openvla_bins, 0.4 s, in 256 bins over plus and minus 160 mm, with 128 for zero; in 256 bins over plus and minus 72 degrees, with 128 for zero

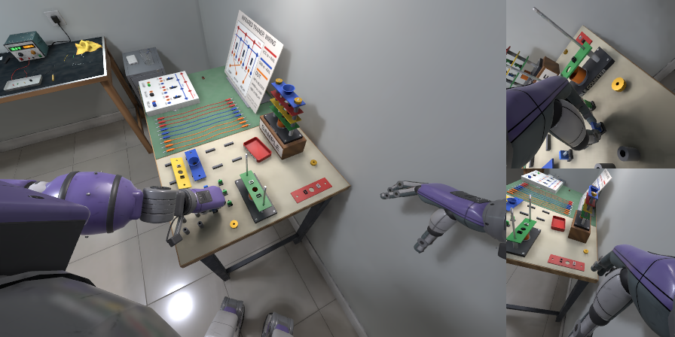R 322 109 419, -17 59 79, -16 -80 57, 96, tips 15 -12 123, 21 106 124, 4 106 125, -13 107 122. L -125 126 621, -11 37 92, -91 34 -25, 2, tips 15 -34 124, 17 -57 126, 6 -44 71, -10 -40 63. Base. Camera 605, 0 -58 -82

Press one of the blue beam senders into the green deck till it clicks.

128 128 128 128 128 128 255 128 128 128 128 128 128 128 128 128 128 128 128 146 98 104 128 128 128 0 128 128 128 128 129 128 128 128 126 128 128 126 128 128 128
